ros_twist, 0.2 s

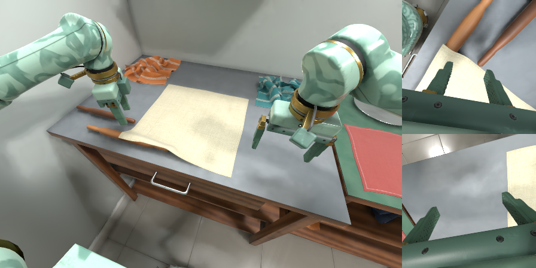R 489 -91 874, 0 0 -100, 0 100 0, 110. L 496 362 854, 0 0 -100, 89 45 0, 56. Base. Head 18 50. Camera 224 24 1189, 61 20 -77, 31 -95 0

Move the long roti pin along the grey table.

right_twist: {linear: {x: 0.000, y: 0.000, z: 0.000}, angular: {x: 0.00, y: 0.00, z: 0.00}}
right_gripper: {position: 0.110}
left_twist: {linear: {x: -0.065, y: 0.045, z: -0.015}, angular: {x: -0.01, y: 0.00, z: -0.67}}
left_gripper: {position: 0.056}
cmd_vel: {linear: {x: 0.000, y: 0.000}, angular: {z: 0.00}}
head: {pan: 0.00, tilt: 0.00}
